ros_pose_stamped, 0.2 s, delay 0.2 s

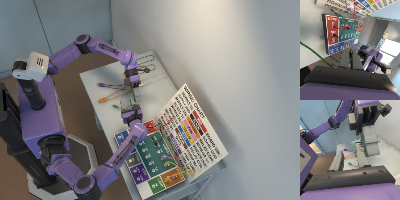R 461 -80 228, 0 97 -24, 100 -1 0, 40. L 518 -84 232, 0 -79 -62, 5 -62 78, 11. Base. Camera 256 -811 1454, 22 49 -84, 95 -32 6
right_pose: {position: {x: 0.4607, y: -0.0797, z: 0.2277}, orientation: {x: -0.559, y: -0.555, z: -0.436, w: 0.435}}
right_gripper: {position: 0.0399}
left_pose: {position: {x: 0.5178, y: -0.0837, z: 0.2316}, orientation: {x: 0.899, y: 0.022, z: -0.012, w: 0.437}}
left_gripper: {position: 0.0112}
base: {forward: 0.0000, left: 0.0000, turn_left: 0.000}

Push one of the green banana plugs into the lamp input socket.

right_pose: {position: {x: 0.4610, y: -0.0844, z: 0.2344}, orientation: {x: -0.561, y: -0.558, z: -0.432, w: 0.433}}
right_gripper: {position: 0.0398}
left_pose: {position: {x: 0.5179, y: -0.0837, z: 0.2307}, orientation: {x: 0.902, y: 0.019, z: -0.010, w: 0.431}}
left_gripper: {position: 0.0004}
base: {forward: -0.0001, left: 0.0000, turn_left: 0.000}
